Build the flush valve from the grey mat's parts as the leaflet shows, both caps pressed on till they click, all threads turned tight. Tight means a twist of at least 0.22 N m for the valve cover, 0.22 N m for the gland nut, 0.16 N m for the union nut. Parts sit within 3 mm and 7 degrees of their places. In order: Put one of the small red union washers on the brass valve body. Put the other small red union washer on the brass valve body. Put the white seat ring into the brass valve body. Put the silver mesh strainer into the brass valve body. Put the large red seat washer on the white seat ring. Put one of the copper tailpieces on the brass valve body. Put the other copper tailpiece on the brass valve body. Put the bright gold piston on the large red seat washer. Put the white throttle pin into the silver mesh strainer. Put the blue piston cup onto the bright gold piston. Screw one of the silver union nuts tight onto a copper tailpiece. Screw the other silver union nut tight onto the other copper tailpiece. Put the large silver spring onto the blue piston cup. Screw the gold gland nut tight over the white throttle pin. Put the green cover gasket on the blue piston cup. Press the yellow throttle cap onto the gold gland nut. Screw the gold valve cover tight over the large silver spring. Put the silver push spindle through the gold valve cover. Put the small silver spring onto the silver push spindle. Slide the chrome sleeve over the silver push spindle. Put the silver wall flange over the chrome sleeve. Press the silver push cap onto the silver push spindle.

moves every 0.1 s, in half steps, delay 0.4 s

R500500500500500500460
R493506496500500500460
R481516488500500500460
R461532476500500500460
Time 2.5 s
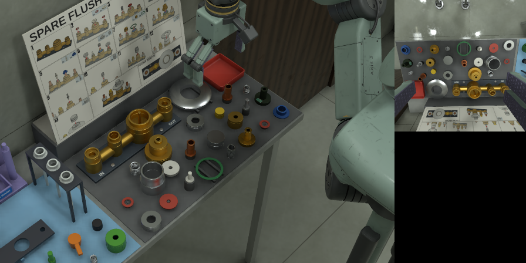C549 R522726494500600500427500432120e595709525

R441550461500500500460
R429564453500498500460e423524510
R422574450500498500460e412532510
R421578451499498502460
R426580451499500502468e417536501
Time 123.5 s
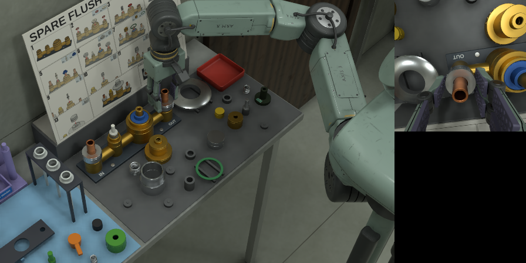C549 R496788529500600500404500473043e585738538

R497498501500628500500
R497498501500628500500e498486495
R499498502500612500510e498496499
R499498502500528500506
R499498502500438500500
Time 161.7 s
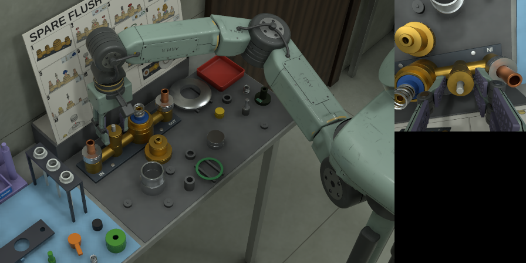C549 R466785501500600500432500427043e550742528

R500500500500626500500
R500500500500630500500
R497500501500620500490e504488497
R498500504500578500500
hold
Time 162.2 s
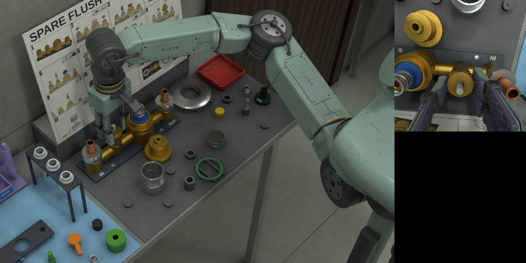C549 R467785501500600500413500450037e552736527

R497500501502508501500
hold
hold
hold
R497500501499540502500
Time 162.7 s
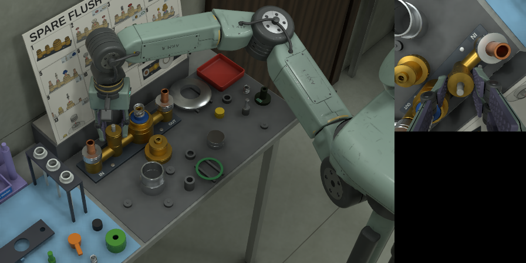C549 R467785501501600500400501504036e552734527

R497500501501572503500
R498500504502560501500
hold
hold
hold
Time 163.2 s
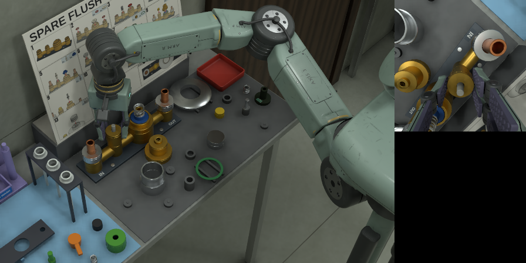C549 R466785500500600500404500529036e553732526

R497500501500500500510
R497500501500500500509
hold
hold
R500490500
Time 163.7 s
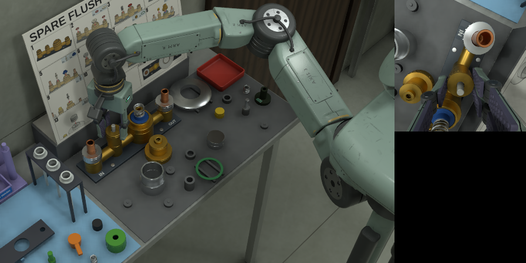C549 R467785501500600500408500539038e553732526

R500474500
R513454497500494500529
R538440492500480500500
R568446485500464500500
R594464478500452500500
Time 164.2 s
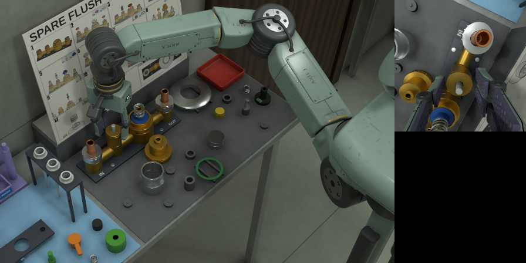C549 R466783501500600500408500539045e553731526

R609492474500446500500
R614512474498444499500
R614526474499442497500
R612538474499442497500
R607550474499442497500
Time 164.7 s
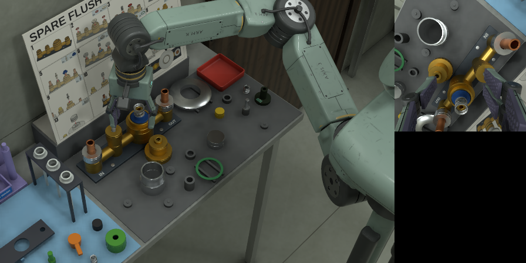C549 R487773496499600501400499503074e567727530

R601560477499442497500
R587572479499444497500
R572582482499446497500
R547578488498456499500
R523560494498468499500
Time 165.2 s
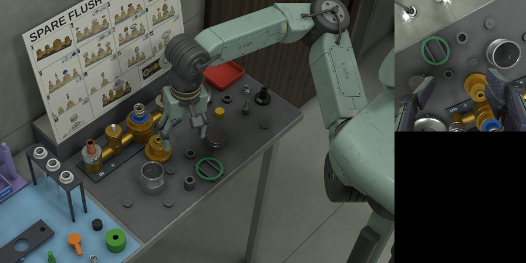C549 R514784490499600501411500454074e587737538

R510538498499482497500
hold
R500504500500498500500
hold
hold
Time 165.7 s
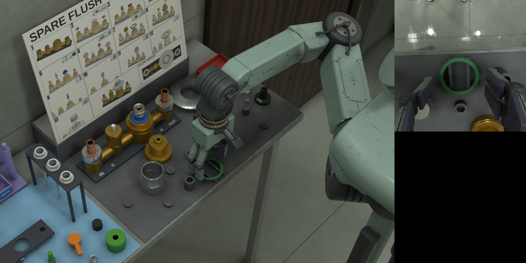C549 R522799488500600500428500431074e595750541

R500506500
R500512500500500500485
R500512500
hold
hold
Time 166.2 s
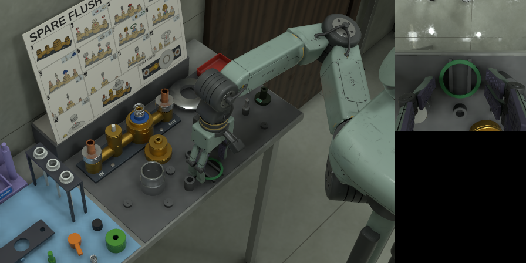C549 R522800488500600500429500430074e595750541

hold
hold
R499500502500500500493
R499500502500500500504
hold
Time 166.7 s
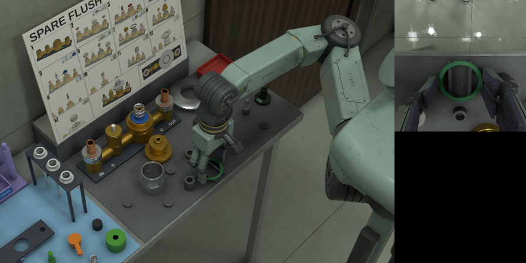C549 R522801488500600500429500430064e595751541

hold
R497482501
R491460504
R470432519
R449420535e476428486
R425418547e462424483
R411426556e448442483
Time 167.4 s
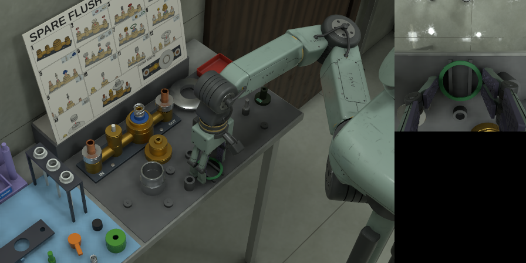C549 R522798488500600500429500430064e594749541

R401438562
R400450566
R398464565
R403476563
R424494549
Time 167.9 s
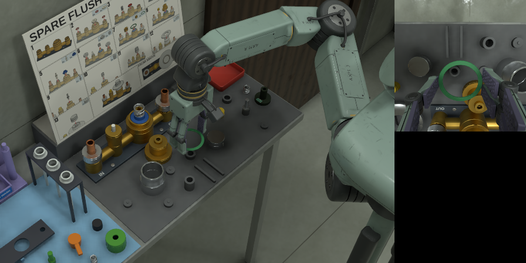C549 R503779500500600499429500430064e583736537

R449506535
R476510517
R492506507
hold
hold
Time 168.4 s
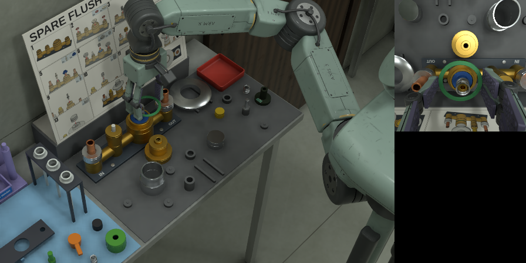C549 R482773514500600499429500430064e567734533

R500516500
R500534500
R500550500
R499552502
R499542502
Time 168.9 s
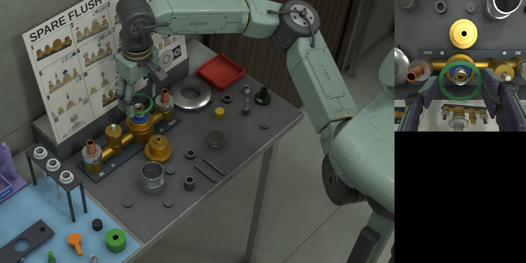C549 R481775515500600500429500430064e567735533

R500524500
R500510500
R500504500
hold
hold
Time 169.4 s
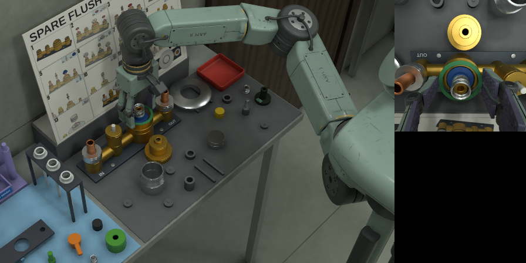C549 R481785515500600500429500430064e567740535

R500504500500500500510
R500504500500500500507
hold
hold
R500494500
R500488500
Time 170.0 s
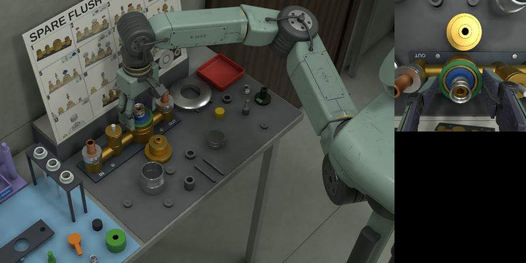C549 R481786515500600500429500430071e568740535

R500488500
R500492500
hold
hold
R500500500500500500483
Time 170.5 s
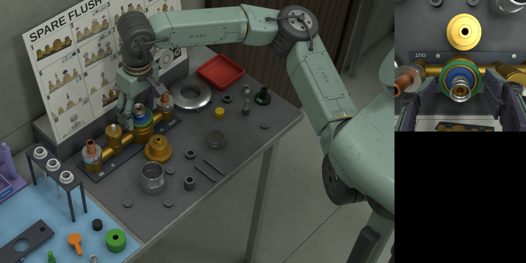C549 R481785515500600500429500430071e568740535

hold
hold
hold
hold
hold
hold
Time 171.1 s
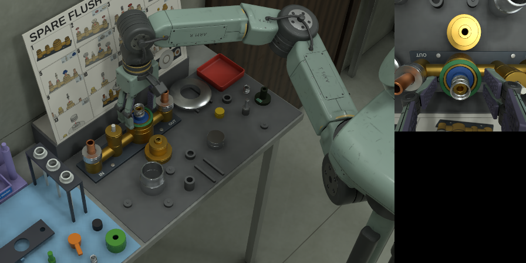C549 R481784515500600500429500430063e567739535

R500506500
R500512500
R500520500
R500526500
R500532500
R500534500
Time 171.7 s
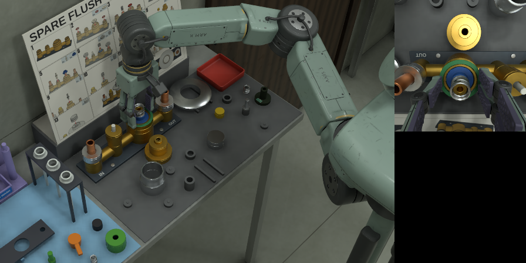C549 R481785515499600500429500430055e568740535

R502528501
hold
hold
R500508500
R500494500
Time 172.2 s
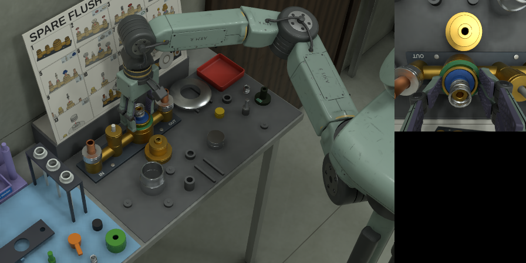C549 R481787515499600500429499430056e568741536

R500476500
R504456502
R521434506
R542426514
R538450514
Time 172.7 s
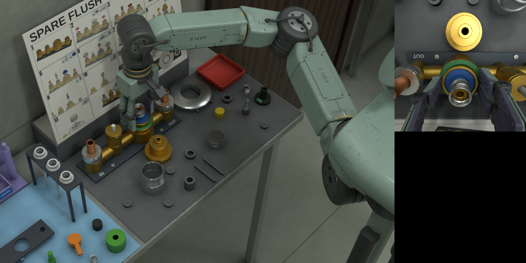C549 R481784515499600500429500430055e568740535

R517482506
R500502500
R500500500500500500500
R510496503
R522492509
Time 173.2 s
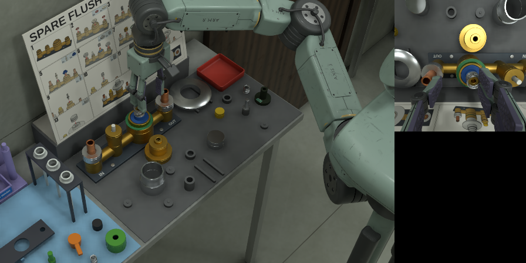C549 R487773517499600500429500430054e573734535

R547504517
R572522525e578508515
R589542532e602500511
R595552534499500497480e606504507
R595556534e603520505
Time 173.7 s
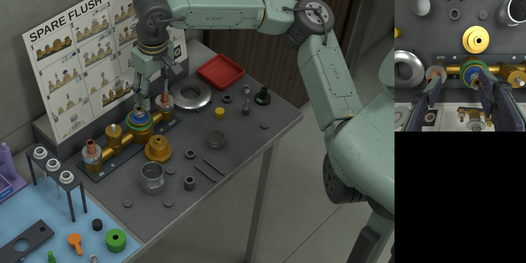C549 R492772518499600500429500430055e578734536

R595560534
R591562532
R584562529
R565552522
R546538516
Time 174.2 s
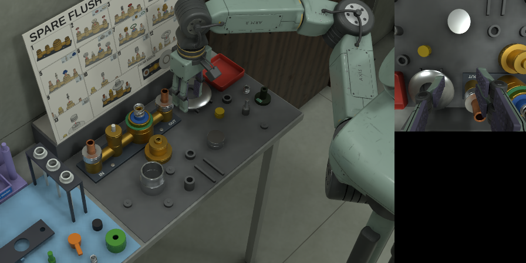C549 R515785527500600500429500430038e604739538

R525522508
hold
hold
hold
R500508500
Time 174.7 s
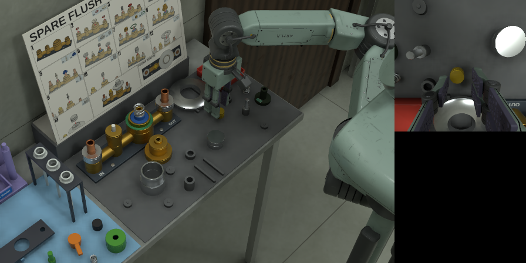C549 R530797532500600500429500430034e620746536

R502518501
R502522501
R501518503500500500483
R499512502
hold
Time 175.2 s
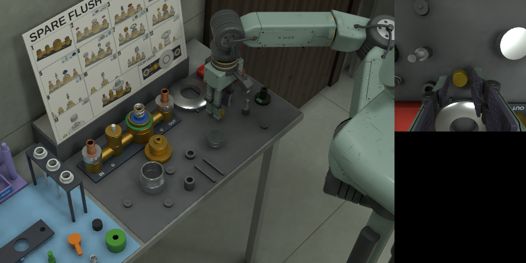C549 R530799532500600500429500430034e620747536

hold
hold
R496482498
R489462495500500500493
R466440483500500500504
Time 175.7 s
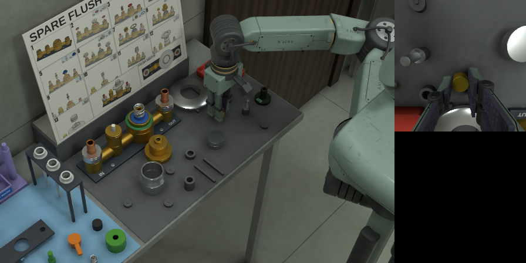C549 R530801532500600500429500430022e620749536

R441430470
R418428459
R407432453
R402442450
R399448451
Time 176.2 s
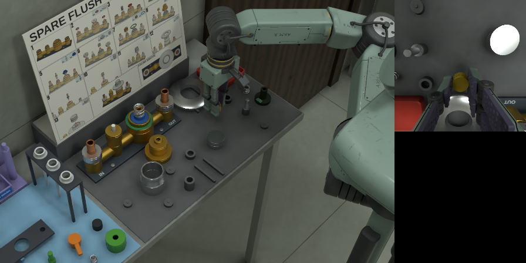C549 R524791529500600500429500430022e613743537

R397454450
R396458448
R393462446
R393468446
R396478450
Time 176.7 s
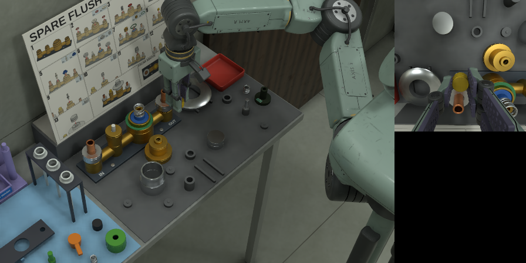C549 R499776517501600500429500430022e585732536

R403488453
R426506465
R454518479
R481516493
hold
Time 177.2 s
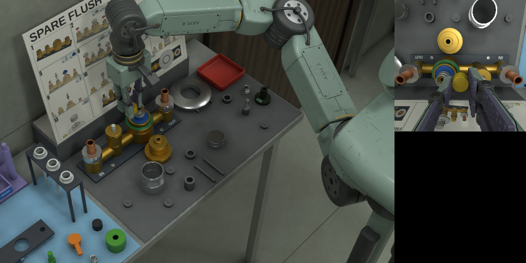C549 R470768502501600499429500430022e557728526

R502502501
hold
hold
hold
R500514500
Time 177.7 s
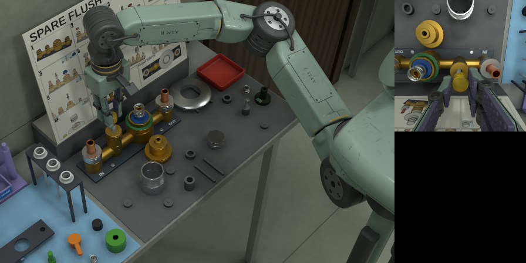C549 R466771500500600500429500430022e551729524

R499526502
R501528503
R502522501
R500518500
R500516500
R500512500
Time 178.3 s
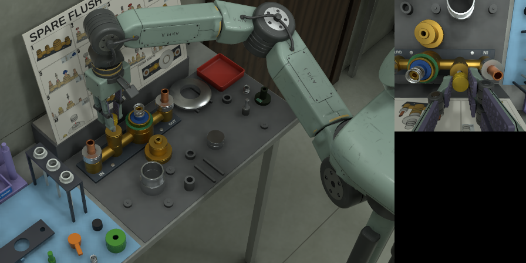C549 R466774501500600500429500430022e552731525

hold
hold
hold
R498500499500500500510
R500500500500500500509
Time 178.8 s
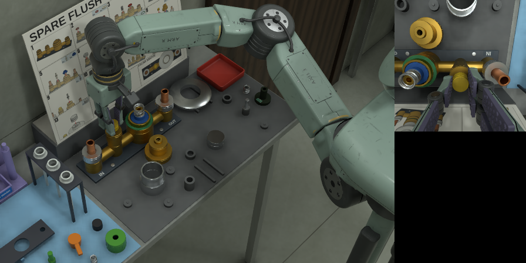C549 R467778501500600500429500430022e552732526

R500500500
hold
R500492500
R500478500
R500472500500500500481
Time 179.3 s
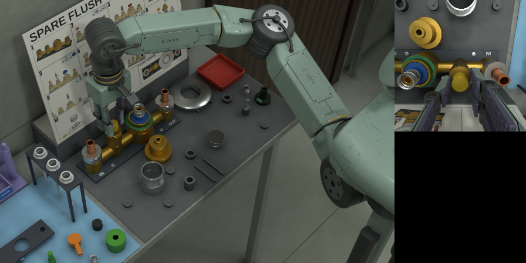C549 R466778501500600500429500430031e552732526

hold
hold
hold
R500500500
hold
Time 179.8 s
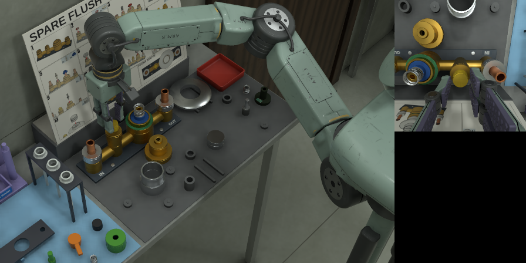C549 R466774501500600500429500430021e552730525

R500504500
R500514500
R500524500
R500526500
R500530500
hold
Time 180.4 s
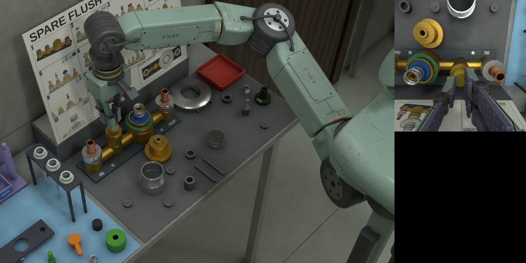C549 R466775501500600500429500430012e552731525

hold
R499510502
R499494502499500497519
R500492500
R501492498
hold
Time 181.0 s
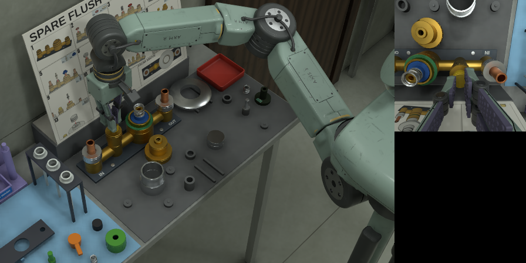C549 R467776501499600500429500430012e552731526

hold
hold
R499502502
R499512502e502498501
R500522500500500500486
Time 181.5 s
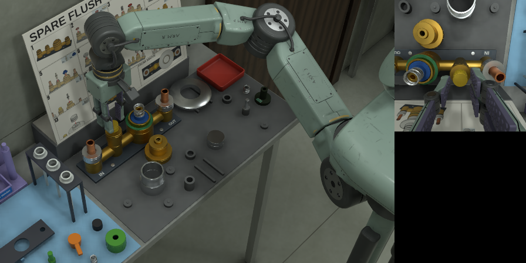C549 R466774501500600500429500430031e552731525

R500518500
R500510500
hold
hold
R500500500500500500493
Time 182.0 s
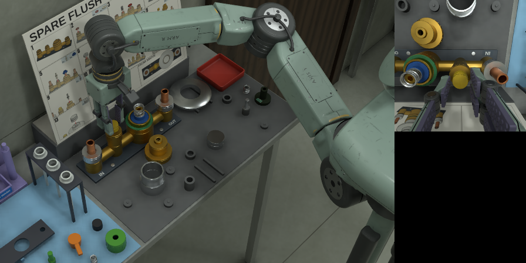C549 R466778501500600500429500430023e552731526

R500496500500500500504
hold
hold
hold
hold
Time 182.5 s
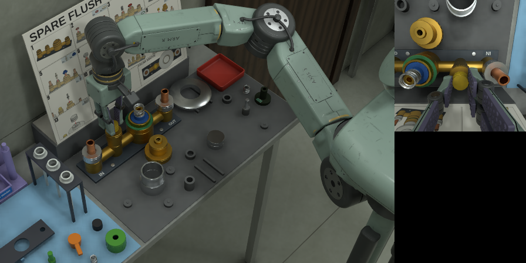C549 R466778501500600500429500430022e552731526

R500496500500500500510
R500496500500500500509
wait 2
R502492501
R504480500
R525472499500500500540
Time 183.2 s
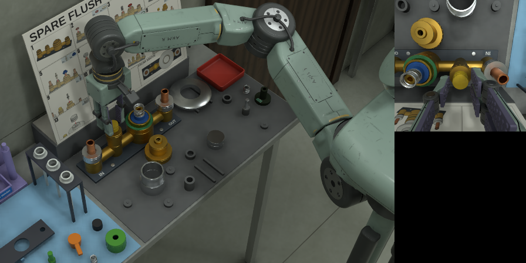C549 R466777501500600500429500430031e552731525

R556478499500500500540
R585494500500500500540
R597520499500500500540
R588548499498500499534
R570568499
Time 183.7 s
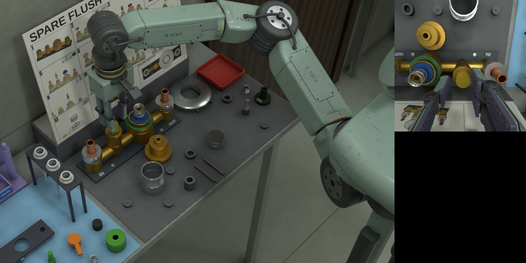C549 R472773501500600500429500430036e557728527

R547568499
R523552498
R509534500
R500516500
hold
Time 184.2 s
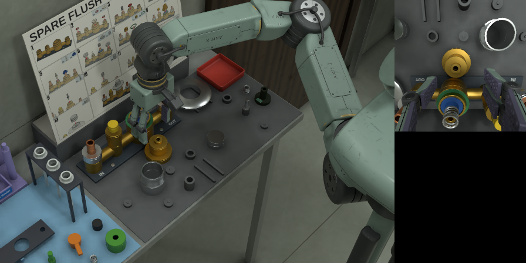C549 R491784501500600500429500430077e574733535

hold
hold
R500514500
R500530500
R500550500
R500560500
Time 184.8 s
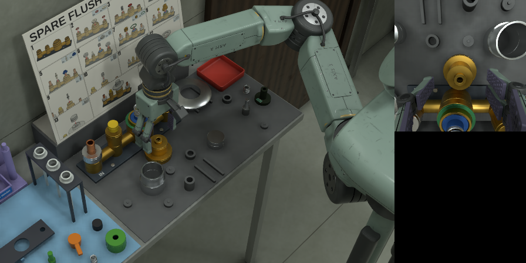C549 R492788500500600500429500430077e575735536

R500552500
R500536500502500501480
R500518500
hold
hold
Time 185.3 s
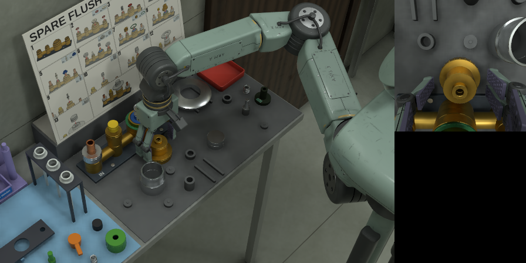C549 R492800501500600499429500430077e575741537

R500500500
hold
hold
R500500500500500500490
hold
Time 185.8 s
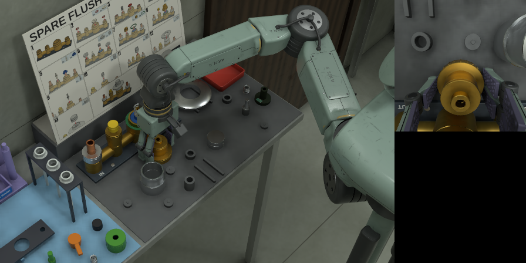C549 R492802501500600500429500430065e575741537

hold
R500482500
R500460500498498499500
R497424501500484500500
R496398503500464500500
R489380512500442500500
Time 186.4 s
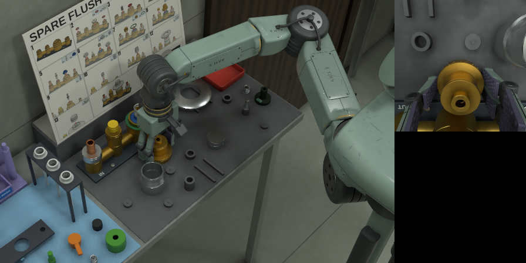C549 R492800501500600500429500430065e575741537

R481388524500426500500
R463414546500420500500
R449448562500422500500
R454488555500440500500
R467510539502460501500
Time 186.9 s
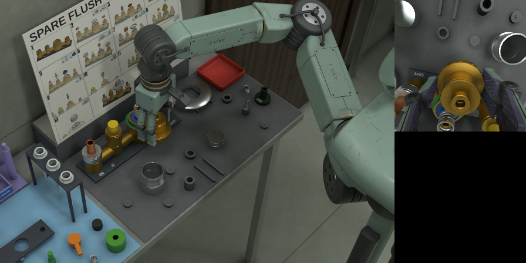C549 R490777503500600500459500409065e573734535

R485512521504478502500
hold
R500498500
hold
R500500500
